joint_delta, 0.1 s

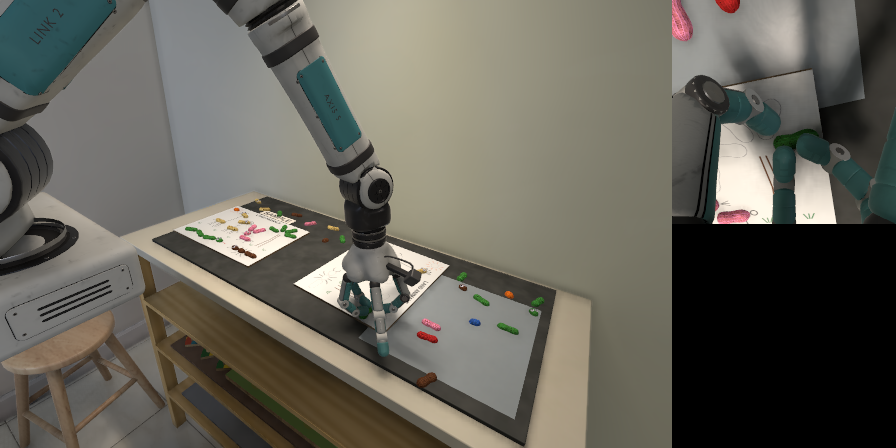R joints 35 36 112 -11 26 -136, 469 -309 24, 4 -13 -99, -34 93 -13, 20, tips 0 -18 133, 112 -36 129, 10 15 133, -10 15 133, -112 -36 130. Torso joints 669. Base. Camera -5 -543 453, 74 52 -43, 58 -81 3

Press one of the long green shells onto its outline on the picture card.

R515486498509519499501t500500500i501500499m500501502r499501500l500500500 B500500500
